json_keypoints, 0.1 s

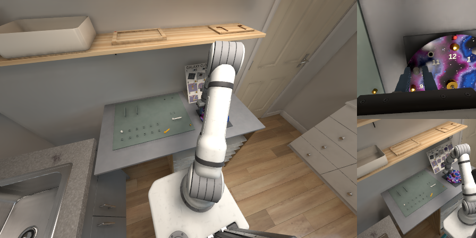R 511 -278 47, 1 0 -100, -8 -100 0, 24. Base. Head -21 50. Camera -4 122 705, 60 -23 -76, -36 -93 0
{"arm": {"points": [510.4, -278.2, 166.6, 513.2, -256.1, 46.6, 509.5, -300.4, 46.6]}, "base": [0.0, 0.0, 0.000], "head": [-0.372, 0.869]}

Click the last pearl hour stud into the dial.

{"arm": {"points": [510.7, -275.0, 182.3, 513.5, -253.0, 62.3, 509.8, -297.2, 62.3]}, "base": [0.1, 0.0, 0.000]}
